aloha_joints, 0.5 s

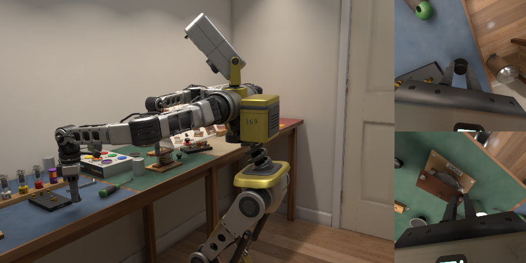R joints 91 -1 -91 87 -89 89 -131, 378 87 90, 0 0 -100, -63 78 0, 17. L joints 73 85 -78 82 89 -85 41, 378 554 55, 0 0 -100, -71 71 0, 27. Torso joints 347. Base. Camera -539 1303 501, 49 -84 -21, -87 -50 -4
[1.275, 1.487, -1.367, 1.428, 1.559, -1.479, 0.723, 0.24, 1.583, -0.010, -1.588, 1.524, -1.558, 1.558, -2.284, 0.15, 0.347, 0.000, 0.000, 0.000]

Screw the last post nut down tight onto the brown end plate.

[1.275, 1.487, -1.367, 1.429, 1.559, -1.479, 0.723, 0.11, 1.580, -0.010, -1.591, 1.524, -1.561, 1.556, -2.283, 0.00, 0.347, 0.000, 0.000, 0.000]
